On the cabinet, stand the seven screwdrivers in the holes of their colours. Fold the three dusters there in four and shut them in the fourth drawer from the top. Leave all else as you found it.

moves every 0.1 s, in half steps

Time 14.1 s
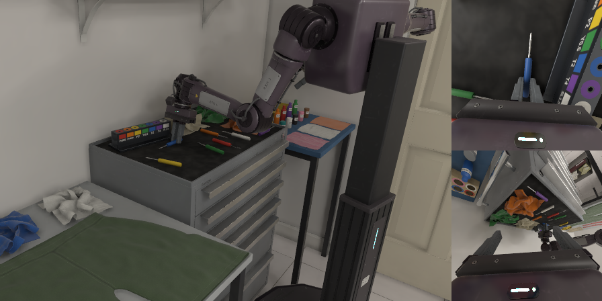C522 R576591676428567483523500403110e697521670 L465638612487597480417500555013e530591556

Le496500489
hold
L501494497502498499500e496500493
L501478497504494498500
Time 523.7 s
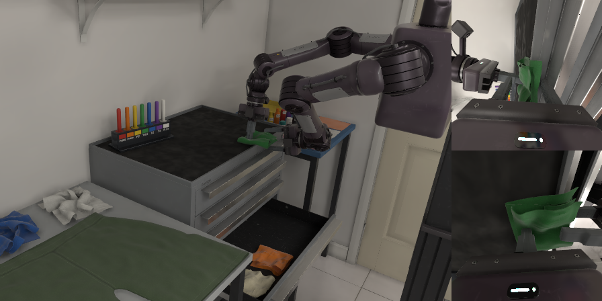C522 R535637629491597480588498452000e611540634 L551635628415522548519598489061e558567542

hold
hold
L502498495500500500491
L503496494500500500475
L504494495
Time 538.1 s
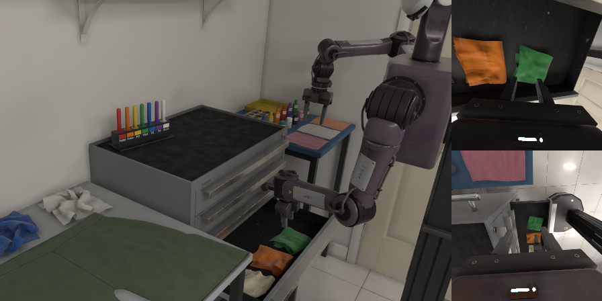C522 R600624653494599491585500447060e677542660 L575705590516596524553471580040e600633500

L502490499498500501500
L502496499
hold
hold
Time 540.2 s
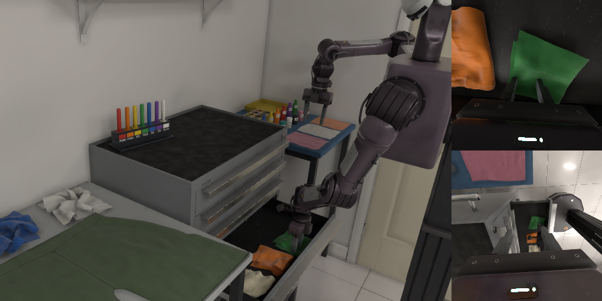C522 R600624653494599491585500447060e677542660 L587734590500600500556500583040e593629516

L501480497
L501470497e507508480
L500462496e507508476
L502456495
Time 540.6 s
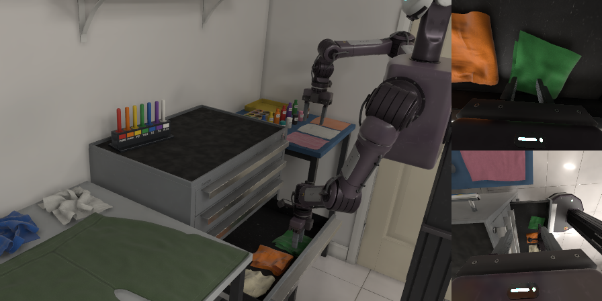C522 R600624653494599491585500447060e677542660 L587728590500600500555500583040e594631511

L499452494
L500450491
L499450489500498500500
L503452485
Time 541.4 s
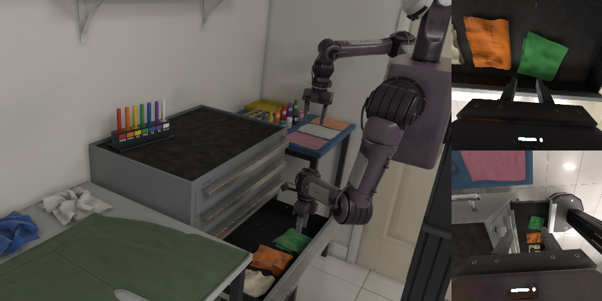C522 R600624652494599491585500447060e677542660 L588708585500600500555500584040e598633499

L501484490
L502492495
hold
L501498497
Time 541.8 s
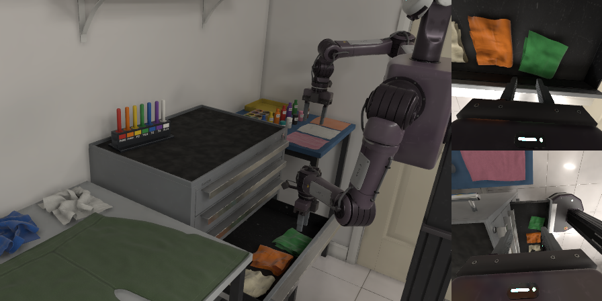C522 R600624653494599491585500447060e677542660 L588706584500600500555500584040e599634498

hold
L501498497500500500496
L508498489
L514496481502500499490
L519496469503502501500
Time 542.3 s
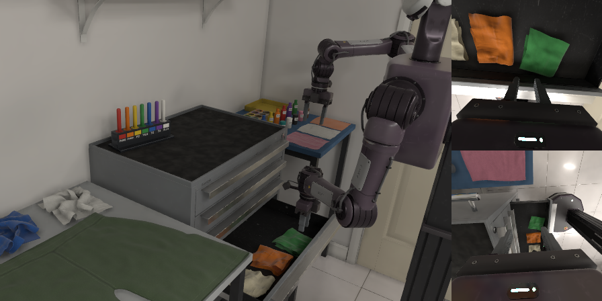C522 R600624653494599491585500447060e677542660 L589706582500600500555500584030e600634496

L523494460501502502491
L527494451
L531494449501500502493
L532500446502500504500
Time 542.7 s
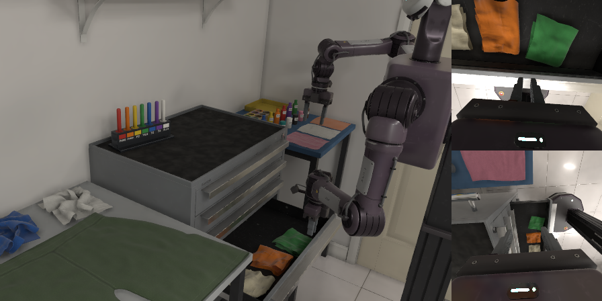C522 R600624652494599491585500447060e677542660 L595705572499600501556500583014e601634485

L530504447502500504495
L529510445502500504500
L527516449505500504500e470484450
L522524453507500508500
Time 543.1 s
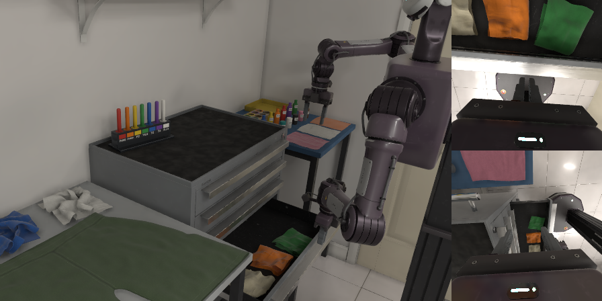C522 R600624652494599491585500447060e677542660 L602707561496600503556500583008e596630473

L519530460508500510492
L511538466507500512500
L504544477507500512500
L493540488509500513500
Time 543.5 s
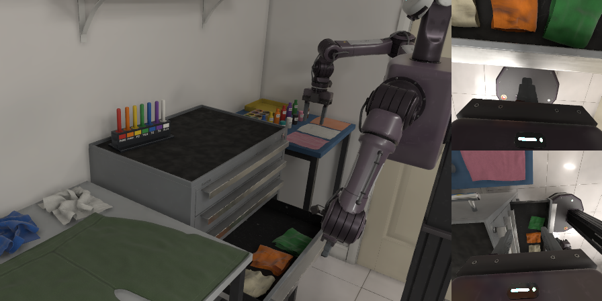C522 R600624652494599491585500447060e677542660 L604715554487599509556500583000e581626471

L487532498509500513500
L484520504508500510500
L488510507506500506500
L495504503
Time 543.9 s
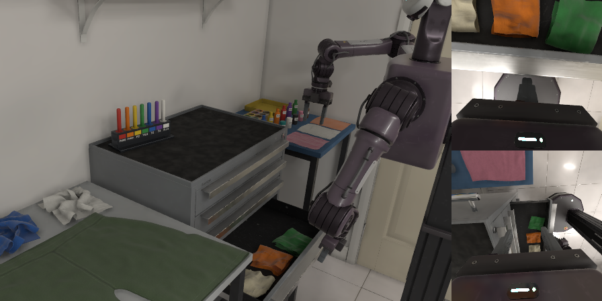C522 R600624653494599491585500447060e677542660 L601721555479597514555500583000e575625476

hold
hold
L498500501501502502500
L493500504
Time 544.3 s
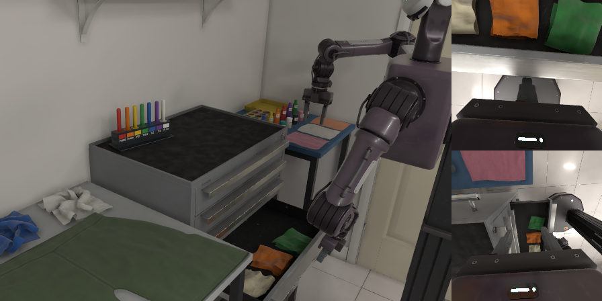C522 R600624652494599491585500447060e677542660 L601721555478597515556500583000e575625476

L488500507502500504500
L486500508
L477500513503500505500
L473500517504500507500
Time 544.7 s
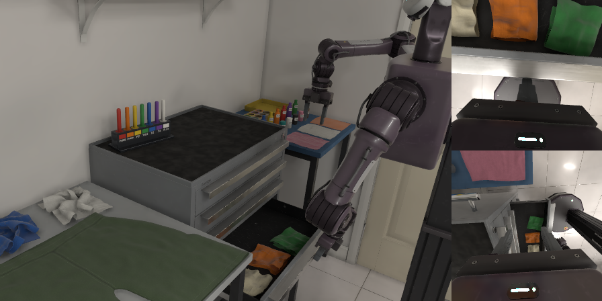C522 R600624652494599492585500447060e677542660 L597721557476596516556500583000e574625478

L469500519504498507500
L466500521507498508500
L461500524508500510500
L457500526508500510500
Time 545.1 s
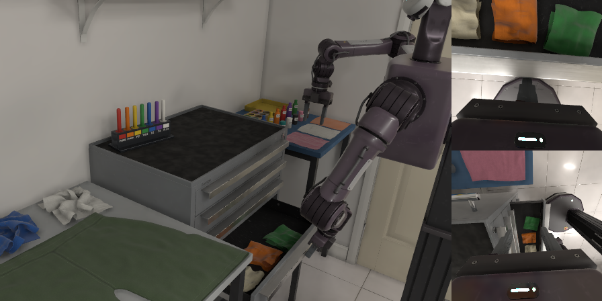C522 R600624652494599491585500447060e677542660 L590721562470593520556500583000e572624481

L456500529508500510500
L456500529506500511500
L455500527506500511500e495500516
L457498526508500510500
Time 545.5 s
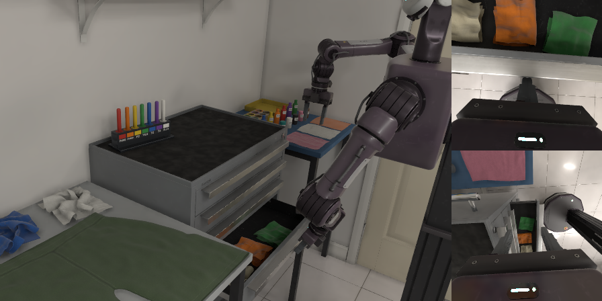C522 R600624653494599491585500447060e677543660 L581721568463590524556501583000e570624485

L458498528509500511500
L458498528509500511500
R501498497 L458498528509500511500
L460498527509500511500
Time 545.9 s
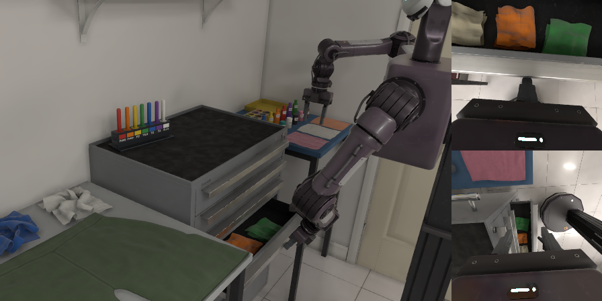C522 R600624652494599491585500447060e677543660 L573721573457586529556500583000e568623490

L460500527509500511500
L460500527509500511500
L462498526509500511500
L461498524509500511500
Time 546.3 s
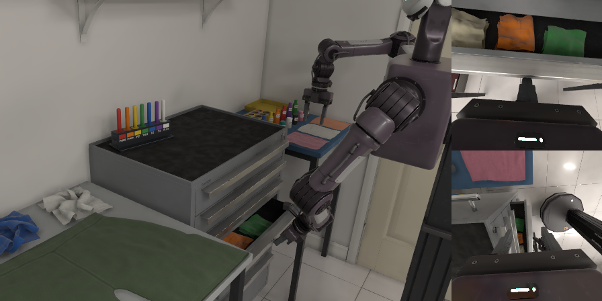C522 R600624652494599491585500447060e677543660 L564722579450580534556500583000e567623495

L459498525509500511500
L459498525507500512500
L462500526506500511500
L462500526508500510500
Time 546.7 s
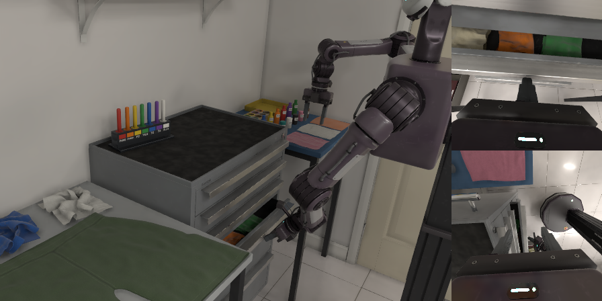C522 R600624652494599491585500447060e677543660 L554722586443572538556500583000e567623501

L466500521508500510500
L469500519505500509500
L472498515503500505500
L475498514505500504500
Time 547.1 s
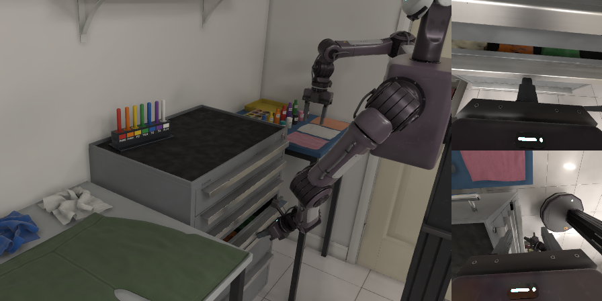C522 R600624653494599491585500447060e677543660 L548722590439568541556500583000e569623505

L479498512
L482498510502500504500
L488498507
L493498504501500502500
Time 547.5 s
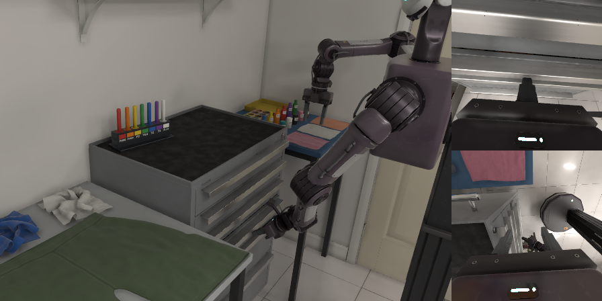C522 R600624653494599491585500447060e677543660 L544722593437566542556500583000e570623508

hold
L501500497
hold
hold
R504496495500500500503 L510492490499500498510
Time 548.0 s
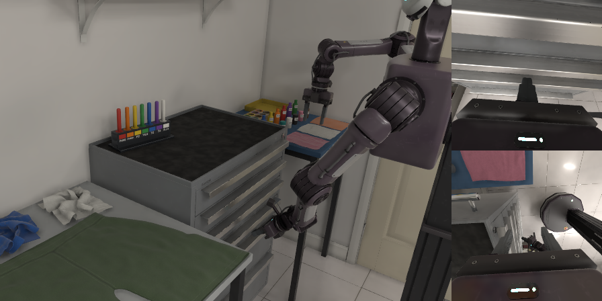C522 R600624652494599491585500447060e677543660 L544722593437566542556500583000e570623508

R509494491500500500508 L522484481498500496519
R513492486 L530478472496500493500
R516490484500500500515 L538472465495500491538
R520488482 L542460461491500489500
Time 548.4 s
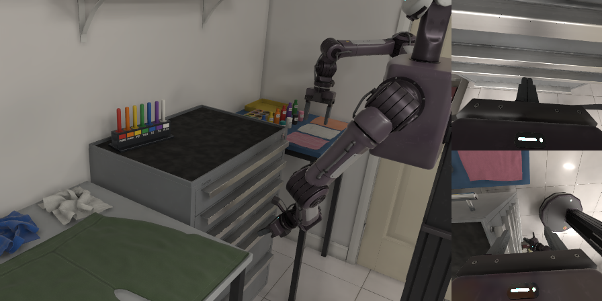C522 R602623651494599491585500447074e679543660 L549718589440569540556500583000e565621501

R523488483502500499507e514494497 L541452459491498487540
R523488483e516490496 L539448458492498486536
R522488481500500500507e514500497 L538448456491500484540
R522488481 L539448455490500485527
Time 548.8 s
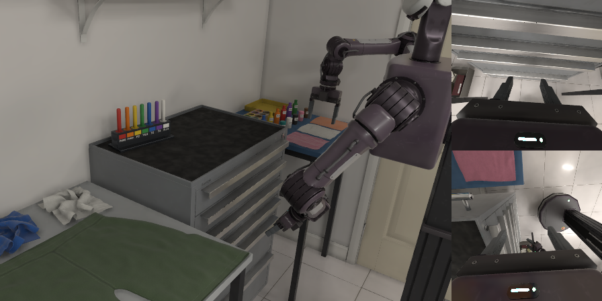C522 R608620647494600492585501447089e684543659 L559706578449579534555500583065e559617488

R522488481500500500507 L539446458491500487524
R522488481 L533446457491500487500
R522488481500500500507e513496495 L528444455490500485511
R522486481e515492494 L526442456490500485500
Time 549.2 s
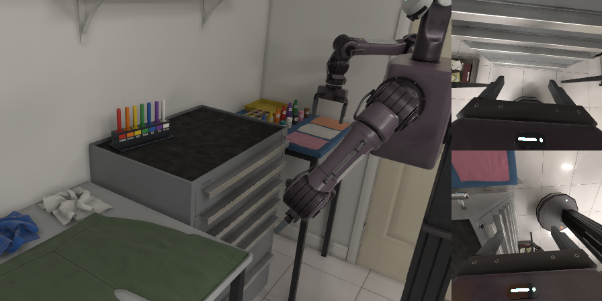C522 R612618644494600492585501447103e689544658 L567694569458586528555500583100e560615475

R522486481500500500504e517490493 L524442457492500486506
R518490483e512488493 L520448462493500488500
R515492485e509490495 L516458466492500490504
R513494491e507494496 L512470475494500494500
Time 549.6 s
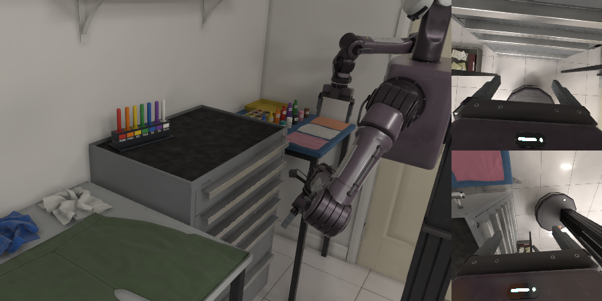C522 R616615640494599492585501447107e692542656 L571682561467592522556500583110e570617461

R510496492e503494496 L507478484497500495500
R504496495 L504488491
hold
hold
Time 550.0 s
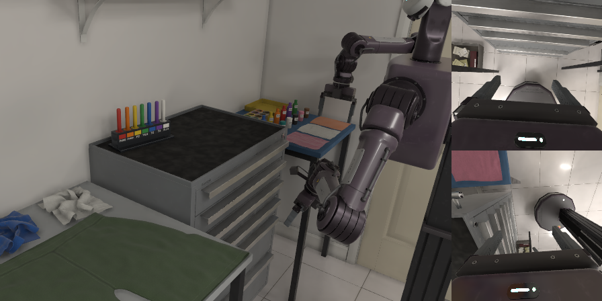C522 R617615640494599492585501447107e693542656 L573679558469593521556500583110e576618458

hold
hold
hold
hold
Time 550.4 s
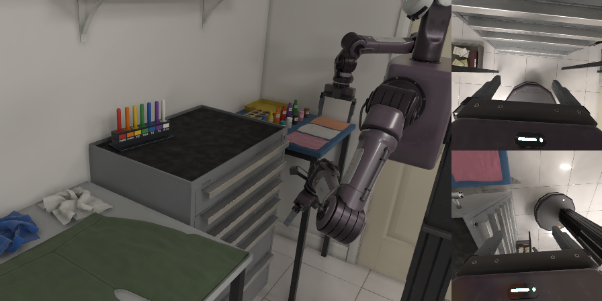C522 R617615640494599492585501447107e693542656 L572680558469593521556500583110e576618458

hold
hold
hold
hold
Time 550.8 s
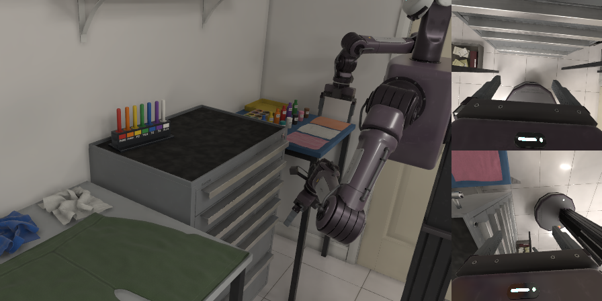C522 R617615640494599492585501447107e693542656 L572680558469593521556500583110e576618458

done
